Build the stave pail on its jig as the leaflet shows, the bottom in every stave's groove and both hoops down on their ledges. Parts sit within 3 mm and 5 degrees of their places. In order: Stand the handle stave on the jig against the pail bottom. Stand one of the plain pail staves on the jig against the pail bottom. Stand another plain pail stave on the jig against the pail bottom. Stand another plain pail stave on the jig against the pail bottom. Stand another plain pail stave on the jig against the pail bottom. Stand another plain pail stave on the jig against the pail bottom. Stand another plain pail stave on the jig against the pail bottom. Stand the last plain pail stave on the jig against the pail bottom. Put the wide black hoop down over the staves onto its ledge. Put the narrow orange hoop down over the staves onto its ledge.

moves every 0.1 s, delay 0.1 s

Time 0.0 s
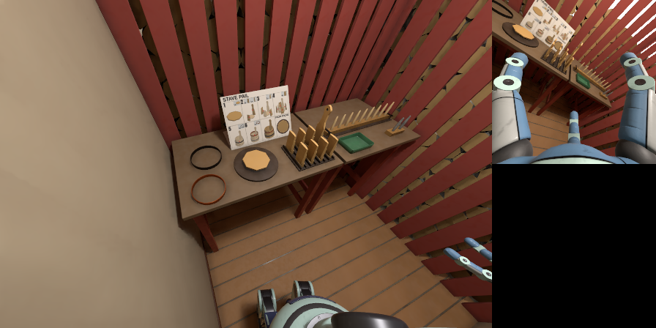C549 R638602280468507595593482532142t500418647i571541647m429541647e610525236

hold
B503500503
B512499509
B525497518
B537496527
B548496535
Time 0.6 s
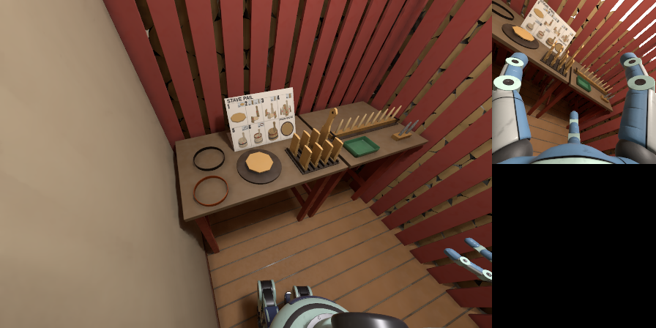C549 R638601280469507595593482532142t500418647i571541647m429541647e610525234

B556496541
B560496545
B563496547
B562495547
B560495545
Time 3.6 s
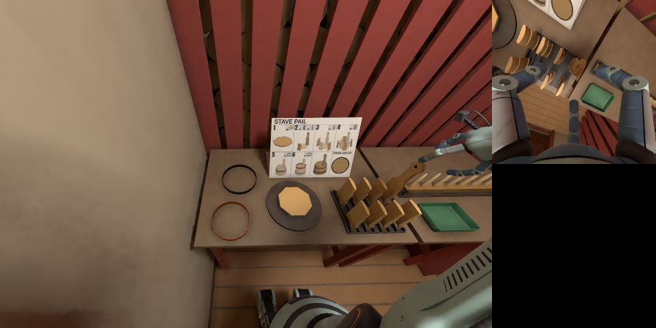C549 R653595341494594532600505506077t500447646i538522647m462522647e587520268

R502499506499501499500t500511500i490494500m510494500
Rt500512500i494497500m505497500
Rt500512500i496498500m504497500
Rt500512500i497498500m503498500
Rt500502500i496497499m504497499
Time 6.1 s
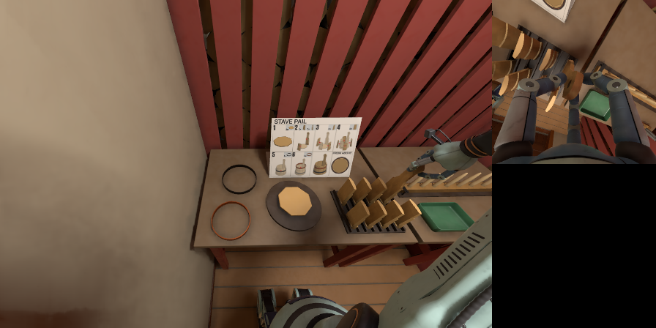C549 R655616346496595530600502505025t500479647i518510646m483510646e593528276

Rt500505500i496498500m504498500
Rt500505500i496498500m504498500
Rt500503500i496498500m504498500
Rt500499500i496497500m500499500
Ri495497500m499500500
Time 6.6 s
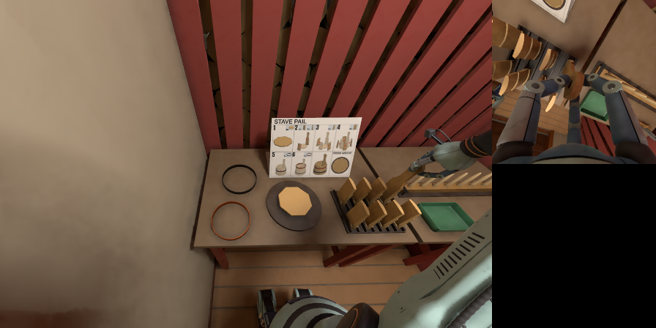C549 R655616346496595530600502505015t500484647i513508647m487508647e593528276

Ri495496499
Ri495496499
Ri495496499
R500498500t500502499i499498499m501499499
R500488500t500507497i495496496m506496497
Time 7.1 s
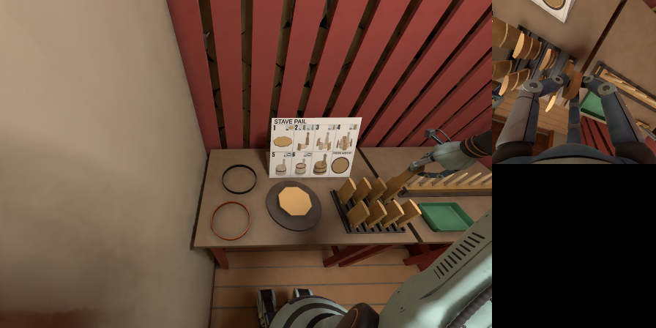C549 R655616346496595530600503505013t500482647i508506647m486508647e593528276

R500476500t500511495i490493493m511493494
R500467500t500513494i488492492m513492493
R500461500500499500500i490491493m509494495
R500458500500497500500i492490493m506495496
R499457501500495500500t500512494
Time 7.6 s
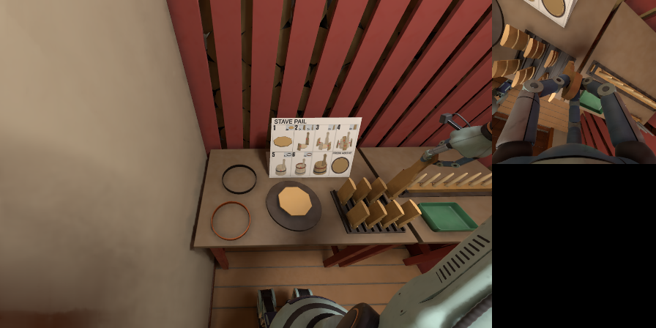C549 R655600346496595531600502506006t500484646i505506645m492506644e591525274

R496457503500492500500
R492457506500489500500
R483461511500486500500i493489494m505494497
R473467517500483501500
R463478523500481501500
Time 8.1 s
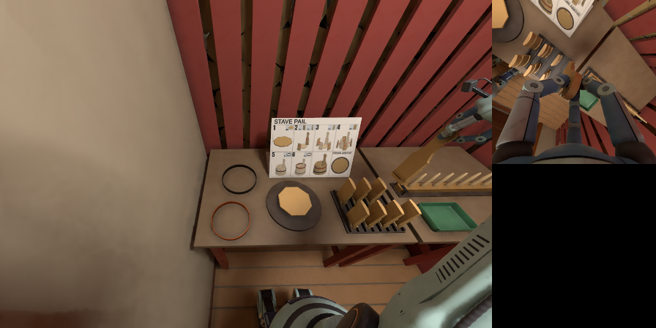C549 R649577350490595529597502526006t500484646i505505645m492505644e590525274

R457488527500480500500
R454495529500479500500i493488494
R452499530500478501500
R451500529500478501500
R449500526500478501500i494487493m504495497
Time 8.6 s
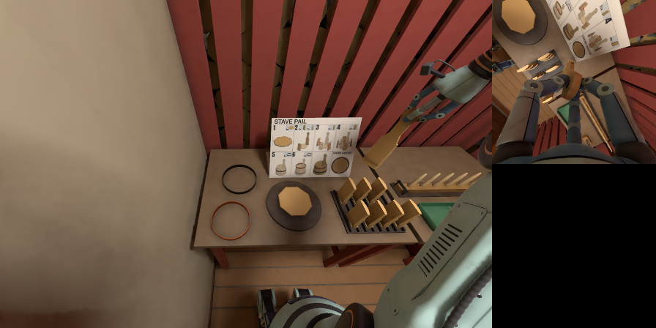C549 R624572365480595523579502561006t500484646i505505646m492505644e585527281

R447500520500479501500
R446500515500479501500
R444500509500478500500
R443500504500478500500
R442499499500478501500m503495498
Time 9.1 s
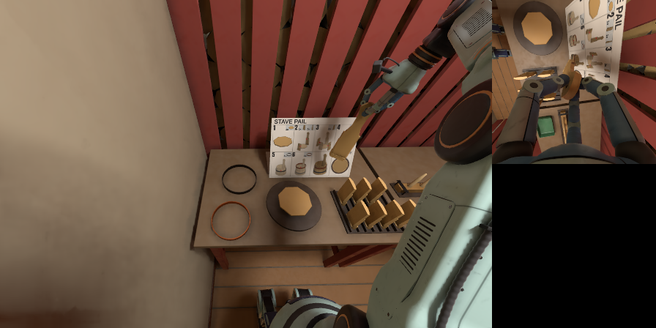C549 R594572373473595512548502588006t500483647i505504645m492505644e576528287

R444500496500479501500
R445501494500479501500
R445504494500479501500
R451513494500482501500
R461524494500486500500
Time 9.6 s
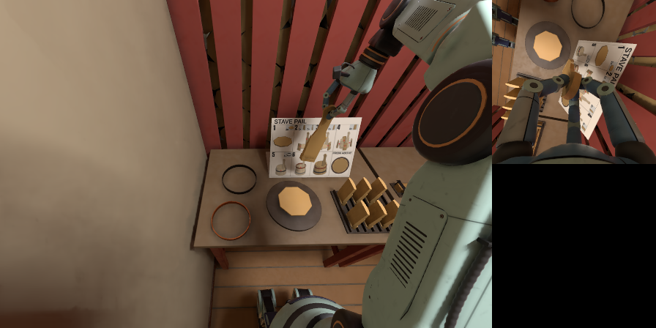C549 R563574370470595501510502599006t500483647i505504645m492505645e564523285

R474534494500490500500
R485540494500494501500i495488494m502495498
R494541494500497501500
R499541495500498500500
R501541495
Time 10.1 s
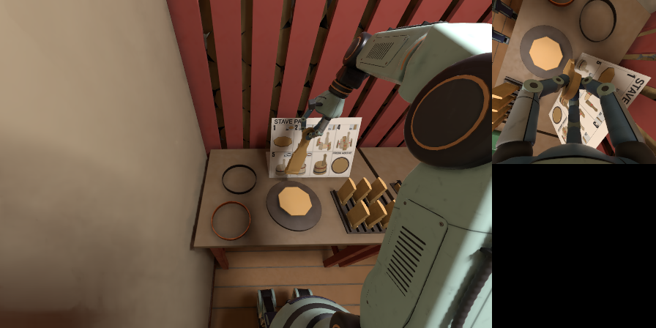C549 R553594366469595496496503600006t500483647i505504645m492505645e559521283

R501539495
R500532496
R500524497
R500513499t501514493m501494498
hold
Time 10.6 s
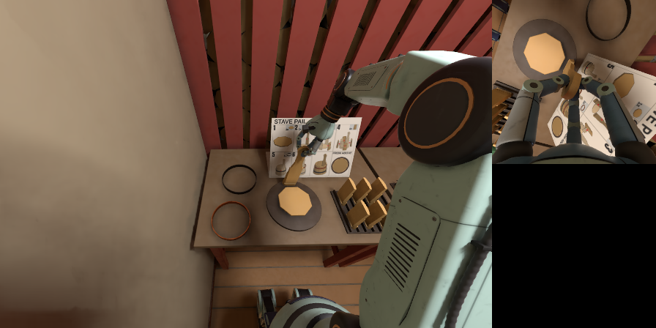C549 R553612364470595496495503600006t500483647i505504645m492505645e559523285

hold
hold
hold
hold
hold
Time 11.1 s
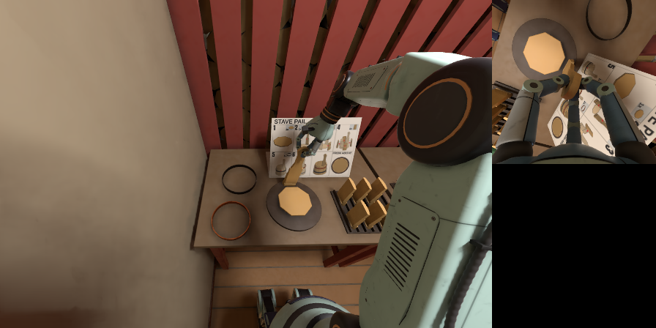C549 R553612364470595496495503600006t500483647i505504645m492505645e559523285

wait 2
R500501498499499499500
R500502497
R499502497499499499500t501514493m500494498
R499501497499499499500
R500501498499499499500
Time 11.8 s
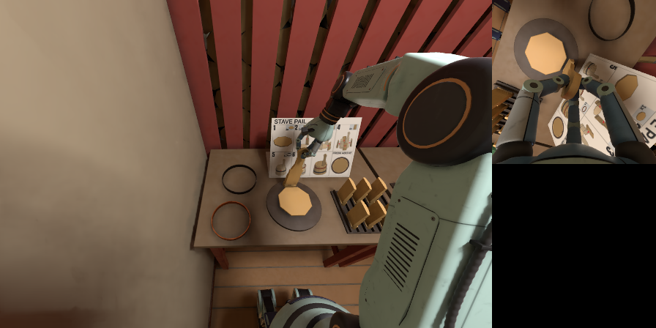C549 R553613363471596495494504600006t500483647i505504645m491505645e559523285

R500501499
hold
hold
hold
hold
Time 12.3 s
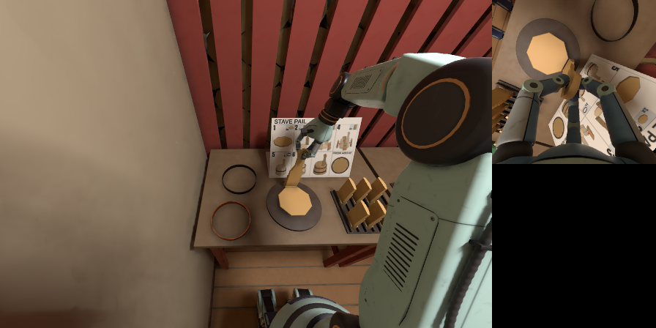C549 R553613362472596494493505600006t500483647i505504645m491504644e559523285

hold
R500499497501499500500
R500498494
R500499493501499500500
R500501494
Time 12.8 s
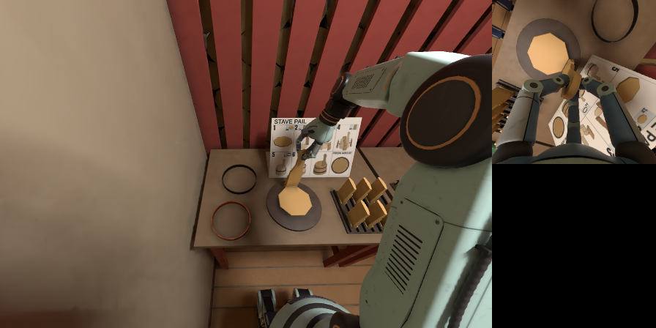C549 R553613360472596494492503600006t500483647i505504645m491504644e558522283

R500500496
R501500496
R501501495
R500501495
R500501497
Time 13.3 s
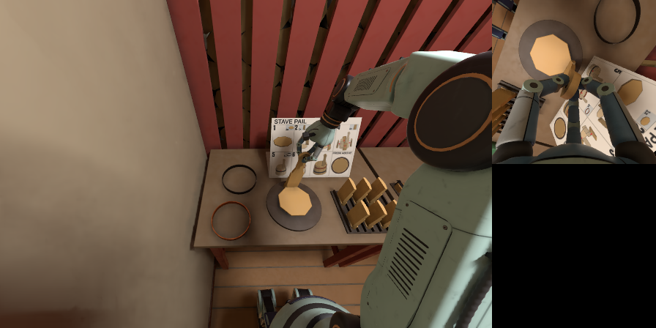C549 R553613358472596495492503600006t500483647i505504645m491504644e558521282

R500501498
R500500501
R500500503t500511495i495493496m500496499
R500500503t500504499i499497499m500499500
R500500502t500499500i501500500m499501500
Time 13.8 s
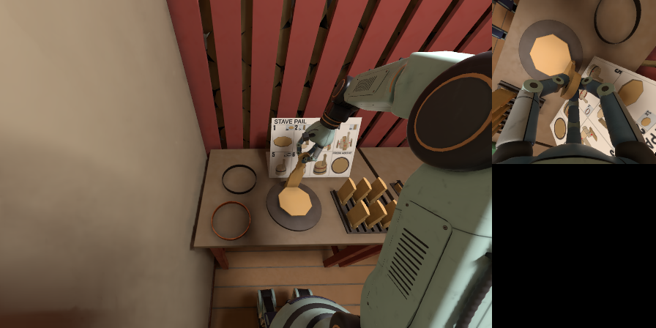C549 R553614358472596495492503600007t500483647i505505645m491505644e558521282

R500500502t500497500i503501500m497502500
R500500502t500495499i505502500m495502500
R500500502t500488499i519509500m487507501
R500500502t500490500i517508501
Rt500496500i513506501m491506502
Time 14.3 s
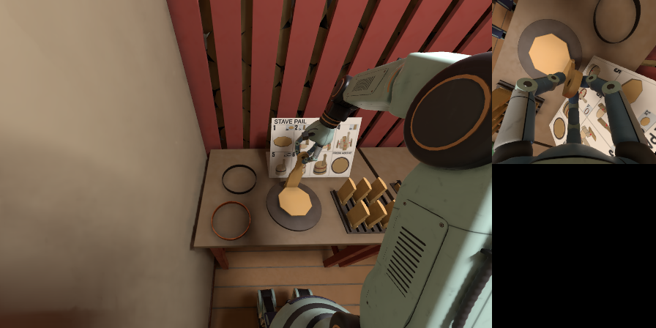C549 R553614359472596494492503600026t500474647i515510646m483509645e558521283

hold
Rt500502500
hold
hold
R501488500
R503475500
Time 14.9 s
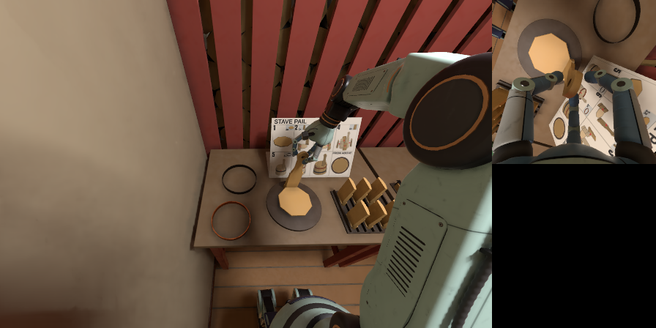C549 R553613360472596494492503600038t500473647i523513646m477513647e558521283

R506466500501499499500
R509465500502497499500t500499500i501501500m498501500
R520478495506487498500
R532497490512476495500i501501500
R539511486516468492500
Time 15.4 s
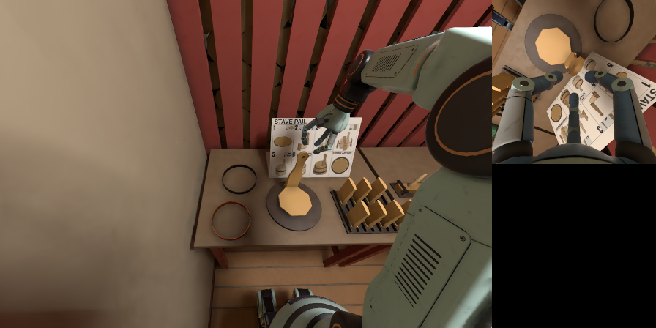C549 R561599358475597498478496597040t500472647i524514646m476514647e559518277

R541519483517463490500
R543523483516461488500
R543524484515461486500
R542526484514461485500
R540529484513462483500
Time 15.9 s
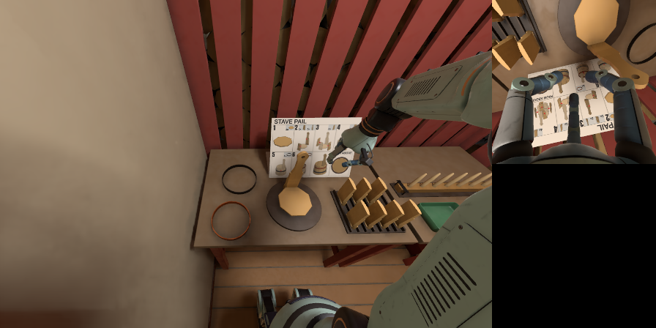C549 R584610351490598516419482555041t500472647i525515646m475514647e561513267

R539533485511463482500
R536534486509466482500
R530532488506477487500
R523527491503488493500
R514516495
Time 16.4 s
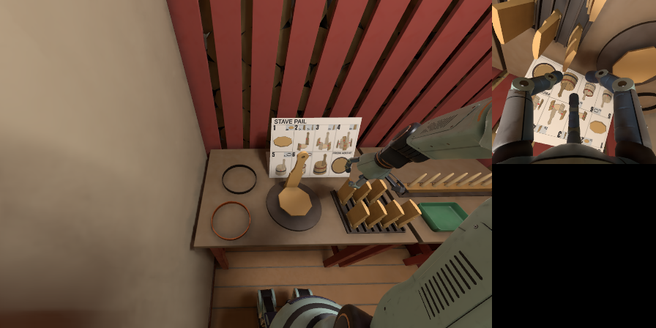C549 R604627344502595531400502500041t500472647i525515646m475514647e565513266

R505505498501499498500
hold
hold
hold
hold
hold
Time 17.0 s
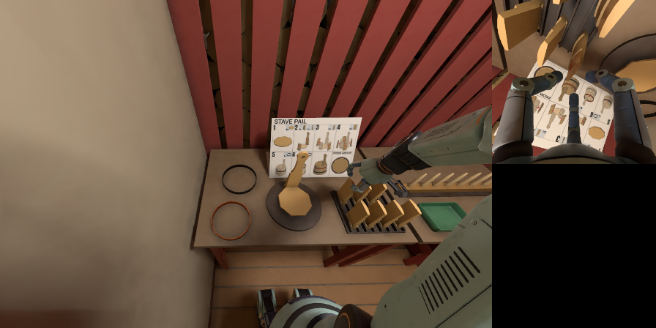C549 R606630343504595532400505498041t500472647i525515646m475514647e566514268

R500507502
R501513504499500500500
R501517504
R501518504t500505500i496497500m505497500
R501517503
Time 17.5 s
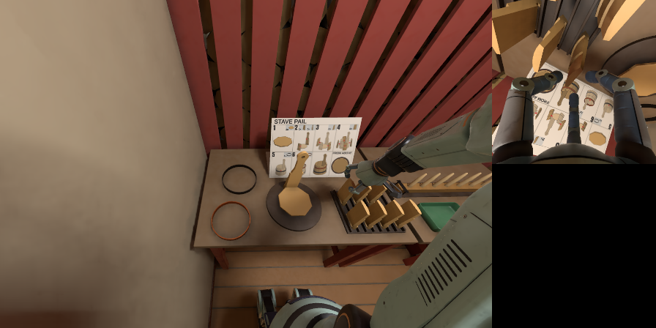C549 R606636344503595531400504497041t500472647i525515646m475514647e568516271

R501514502t500505500
R500509501t500503499i497498499m503498499
R500506501t500506498i493496497m507496497
Rt500500501i499500500m501500500
Rt500499501m499501501
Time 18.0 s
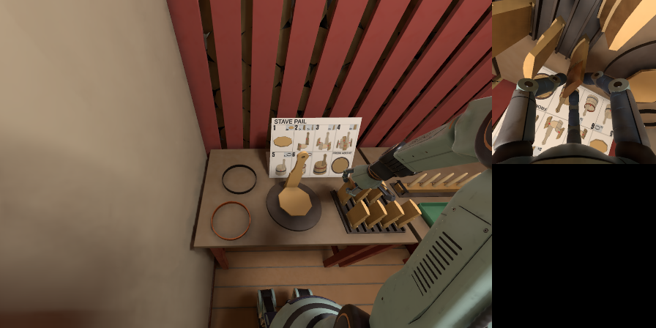C549 R606641346504595531400505498024t500480646i518510645m483510645e571519276

Rt500497501
Rt500505500i498499501m503498501
hold
Ri496498500m505497500
Rt500506500i496497500m505497500
Rt500501500i496497500m501499500
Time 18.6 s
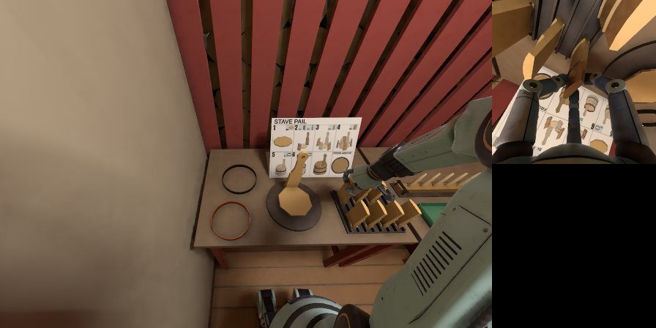C549 R606641346504595531400505498021t500482647i517510647m484509647e571519276

Ri496497500
Ri495497500
Ri495497499
Ri494496499m500500499
Rt500503499i498498499m502498499
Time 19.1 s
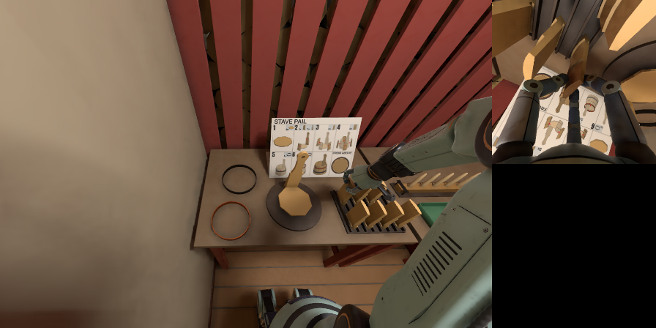C549 R606641346504595531400505498017t500482648i512508647m485509647e571519276

Rt500507497i494495497m507495497
R500494500t500512495i490493493m512493494
R500482500t500514493i487491491m513492492
R500470500500501501500t500513494
R500461500t500513494i492491494m507492495
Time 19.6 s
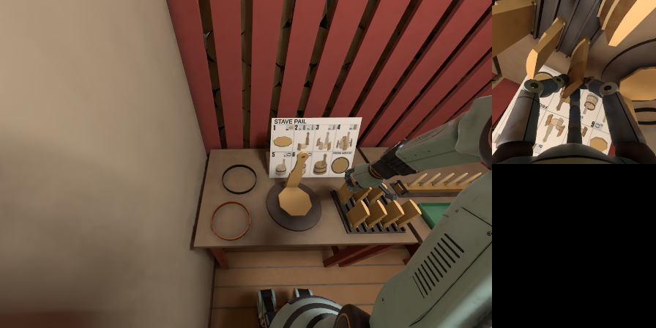C549 R606638345504595531400505498008t500483647i506507645m492507644e570517274

R500458500500504500500i493490495m506492496
R499457500500509500500
R496458498500514500500
R493457496499519500500
R485458492499524500500
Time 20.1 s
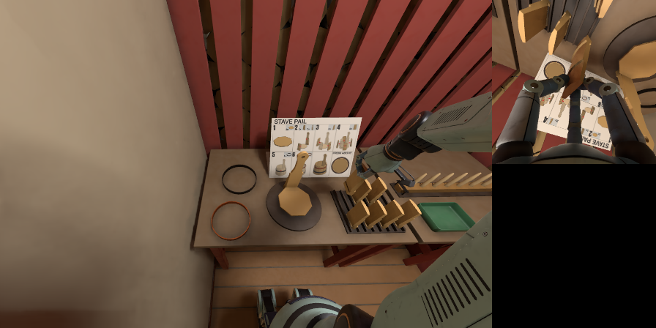C549 R606616345507595531401504511008t500483647i506507645m493507644e562511262

R475463487500527500500i494489495m505492496
R464472481500529500500
R456484476499530500500
R451493473500532501500
R450498472500532501500i495489495m505491496
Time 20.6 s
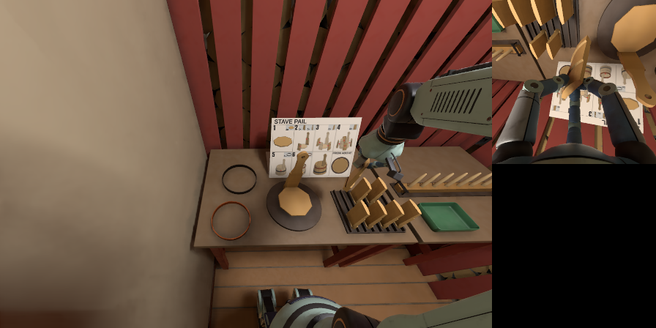C549 R591598336522595523419504558008t500483647i505506645m492506644e552507244

R450501471499532501500
R450503471499532501500
R452509474499531501500
R457519479499529501500t500514493i496489495m504492496
R466531485499525501500
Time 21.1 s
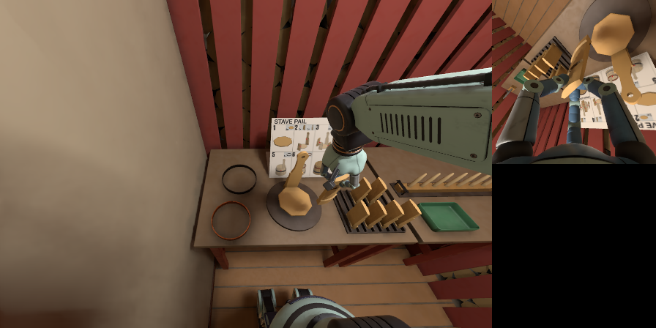C549 R562600319532595506471503596007t500483647i506506645m492506644e554506237

R478540493500519502500
R489544499500513502500
R495543502499507501500t500515493i497489496m503492497
R498542504
R500541504
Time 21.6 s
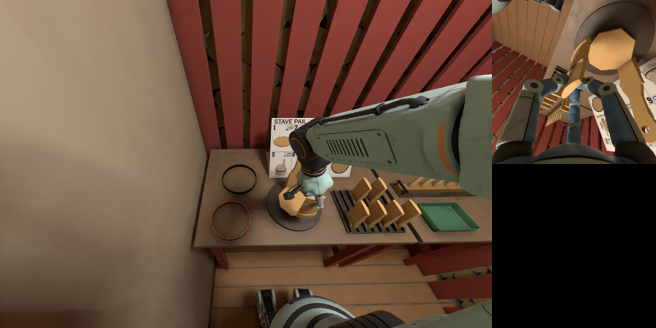C549 R554619316532595497497504600007t500483647i506506645m492506644e551508250

R500537503
R499530503
R500519502t500515492m502491497
R500508501
hold
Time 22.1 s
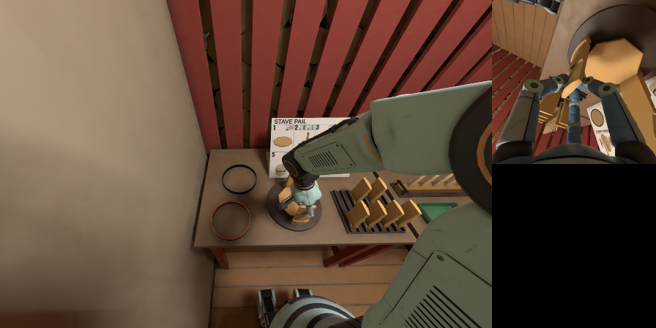C549 R554637318531595497497504600008t500483647i506506645m492506645e548512264

hold
hold
hold
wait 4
R500502503499499500500
R500505507498499500500
